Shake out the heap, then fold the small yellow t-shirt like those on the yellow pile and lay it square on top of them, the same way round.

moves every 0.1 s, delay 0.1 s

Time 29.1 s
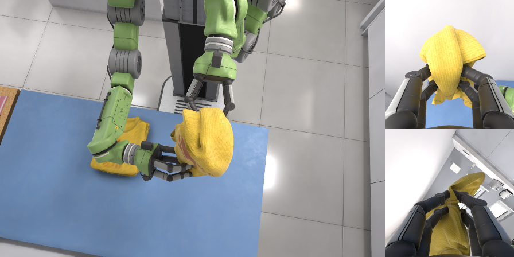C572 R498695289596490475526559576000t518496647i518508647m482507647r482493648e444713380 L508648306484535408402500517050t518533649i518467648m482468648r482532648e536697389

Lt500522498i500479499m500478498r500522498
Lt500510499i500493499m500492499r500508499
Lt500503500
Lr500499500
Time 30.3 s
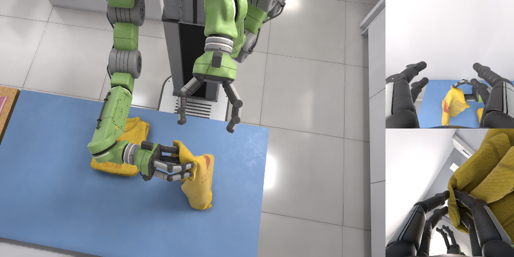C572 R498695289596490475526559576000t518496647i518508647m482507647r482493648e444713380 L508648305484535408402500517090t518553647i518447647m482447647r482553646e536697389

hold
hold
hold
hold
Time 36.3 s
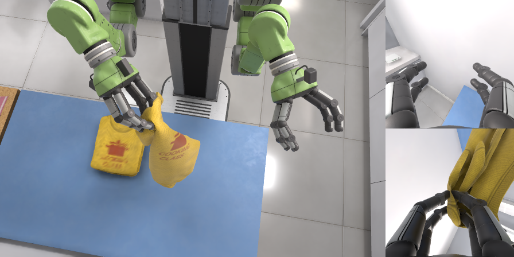C572 R475646304547552428550551570000t519496647i518508648m482506646r482493648e447683381 L566651299537530412408499461090t518553647i518447647m482447647r482553646e544705377

R494502495502508510500e509495488
R494503495502507510500e510495488
R494502496501507511500e511496489
R494502496501508511500e512495492
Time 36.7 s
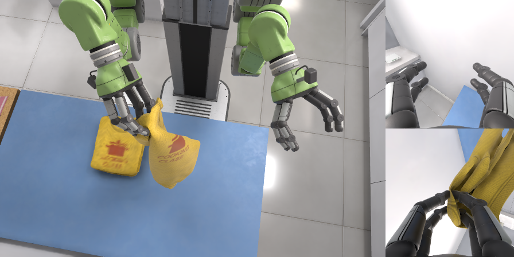C572 R472647301530560426549557566000t519496647i518509648m482506646r482493648e451681376 L566651298537531412408499461090t518553647i518447647m482447647r482553646e544705377

R493502496501508510500e512494495
R494502496501507510500e512495495
R494502496501508511500e513496494
R493503495502508511500e513497494
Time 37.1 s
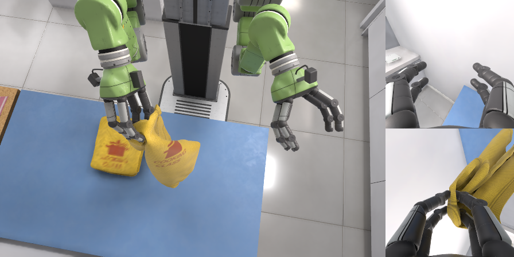C572 R470649299512565425547563562000t519497646i518509648m482506646r482493648e457679374 L566651299537530412408499461090t518553647i518447647m482447647r482553646e544705377

R491503494502508511500e512497493
R489504493501508511500e512499495
R487504493501508510500t500520487
R487505492502507510500
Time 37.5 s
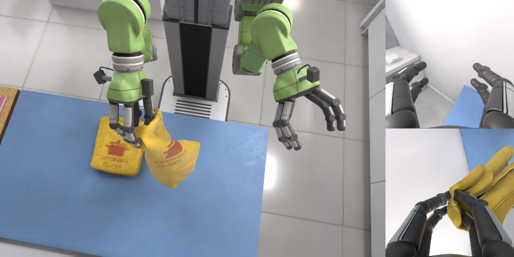C572 R468650297493567426544568558000t518501644i518512649m482506646r482493648e462678372 L567651299537530412408499461090t518553647i518447647m482447647r482553646e544705377

R487506491502507511500t500518489e511501495
R487507490501507510500e509502497
R488507492501505507500
R488507492
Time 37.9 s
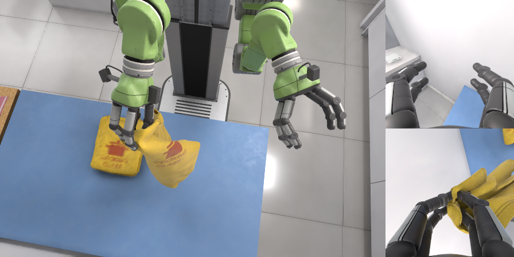C572 R466650296477567429541573555000t518502643i518513649m482506646r482493648e466677371 L567650300537530412408499461090t518553647i518447647m482447647r482553646e544704378

Ri500458474
hold
Rt500516490
hold
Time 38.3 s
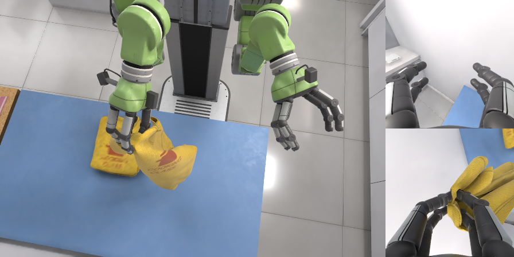C572 R464651294476567430541573556000t518503643i518513649m482506646r482493648e466678371 L566651299537530412408499461090t518553647i518447647m482447647r482553646e544704377

hold
R498500500
hold
hold
